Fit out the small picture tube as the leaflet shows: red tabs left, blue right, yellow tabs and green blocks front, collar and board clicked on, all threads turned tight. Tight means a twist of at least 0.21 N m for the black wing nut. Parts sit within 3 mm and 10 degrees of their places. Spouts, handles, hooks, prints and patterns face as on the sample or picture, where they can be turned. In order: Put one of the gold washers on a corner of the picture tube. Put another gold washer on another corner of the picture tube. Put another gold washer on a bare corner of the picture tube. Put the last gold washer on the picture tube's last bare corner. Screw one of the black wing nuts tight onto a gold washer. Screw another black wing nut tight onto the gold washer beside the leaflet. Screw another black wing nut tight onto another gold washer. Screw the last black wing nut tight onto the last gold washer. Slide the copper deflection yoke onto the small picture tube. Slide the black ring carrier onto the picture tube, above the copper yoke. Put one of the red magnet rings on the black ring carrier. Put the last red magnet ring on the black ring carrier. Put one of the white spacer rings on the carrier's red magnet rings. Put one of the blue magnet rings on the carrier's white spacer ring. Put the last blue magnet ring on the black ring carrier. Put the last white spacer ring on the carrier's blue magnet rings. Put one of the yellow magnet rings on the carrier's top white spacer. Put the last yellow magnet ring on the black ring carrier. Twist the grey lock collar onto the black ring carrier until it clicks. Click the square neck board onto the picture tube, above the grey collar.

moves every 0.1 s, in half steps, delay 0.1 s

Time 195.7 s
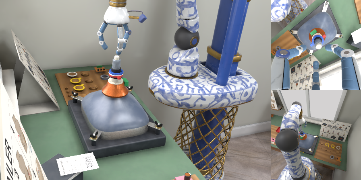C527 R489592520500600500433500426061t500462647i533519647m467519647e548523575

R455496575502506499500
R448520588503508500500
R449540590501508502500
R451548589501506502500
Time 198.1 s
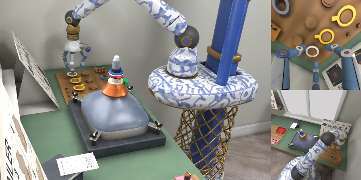C527 R432665619501600500415500447061t500462647i533519647m467519647e496559602

R490520510501502502500
hold
hold
hold
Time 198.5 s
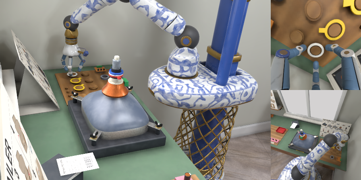C527 R430669622500600500414500448061t500462647i533519647m467519647e494561603

hold
R501512502
R501522502t500503500i497499500m502498500
R500522500t500505500i496498500m504497500
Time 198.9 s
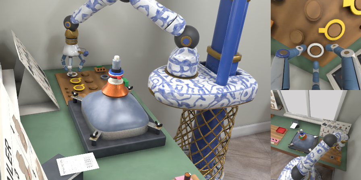C527 R430670622500600500415500448061t500462647i533519647m467519647e494563603

R500512500t500505500i496498500
Rt500505500i496497500m505498500
R500502500t500505500i496498500m505498500
Rt500501500i496498500m501499500
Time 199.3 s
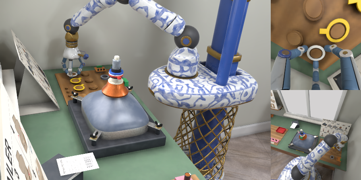C527 R430673622500600500415500448051t500467647i529517647m471517647e493563603

R500498500t500503499i496498499m504497499
R500488500t500505498i494497498m506496498
R502474499
R505458493
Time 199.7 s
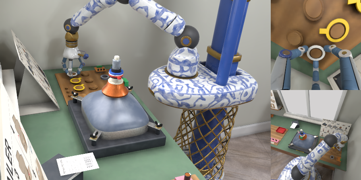C527 R430671622500600500415500448049t500468647i528516647m472516647e494562603

R509446485t500504499
R515430470
R523418456
R532412444
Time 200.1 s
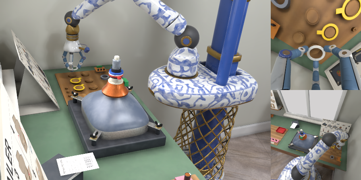C527 R433658617499600500415500448049t500468646i528517647m472516647e500551599

R537416437
R540420432
R541424426
R545428422
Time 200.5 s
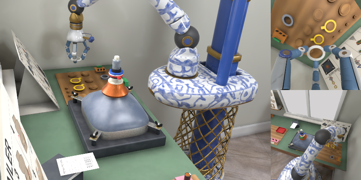C527 R441641603499600500414499448049t500468646i528517647m472516647e513538591

R544432421
R546436420
R546438417
R549440417
